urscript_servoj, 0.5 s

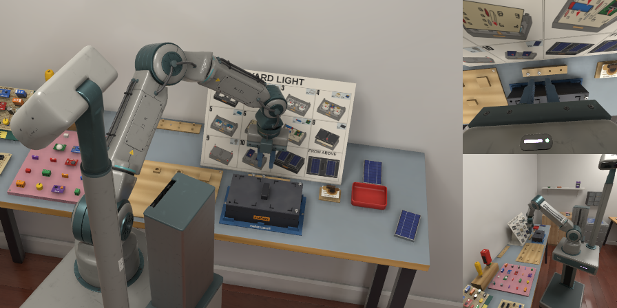R joints 80 51 -41 92 40 53 -63, -100 -535 78, 0 1 -100, -95 -31 0, 21. Torso joints 551. Base. Camera -642 791 1453, 32 -65 -69, -88 -47 3
servoj([1.3902, 0.8875, -0.7124, 1.6117, 0.6924, 0.9176, -1.1015])
rq_move(206)
set_torso([0.551])
set_base([0.000, 0.000, 0.0000])

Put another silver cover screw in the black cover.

servoj([1.4103, 0.9374, -0.6719, 1.6070, 0.7245, 0.8654, -1.1143])
set_base([0.000, 0.000, 0.0001])
